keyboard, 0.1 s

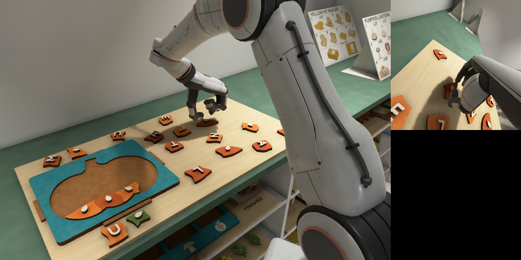R 28 471 896, 4 100 2, 85 -5 53, 11, tips 24 43 155, 26 89 156, 8 62 106, -14 57 94, -30 55 84. Base. Camera 1313, -1 50 86, 100 3 0

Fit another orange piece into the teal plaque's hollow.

> f2 x1
